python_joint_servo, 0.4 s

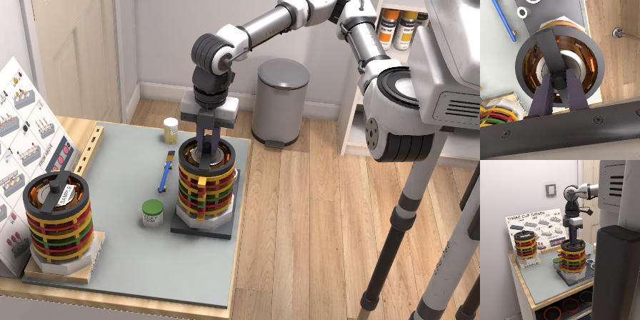R joints 77 107 -85 127 -73 83 144, 607 -74 222, 0 1 -100, -100 8 0, 19. Torso joints 668. Base. Camera 512 894 1005, 2 -77 -64, -99 -9 8
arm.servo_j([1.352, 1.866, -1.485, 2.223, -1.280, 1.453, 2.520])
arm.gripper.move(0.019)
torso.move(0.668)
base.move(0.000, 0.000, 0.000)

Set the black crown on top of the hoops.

arm.gripper.move(0.032)
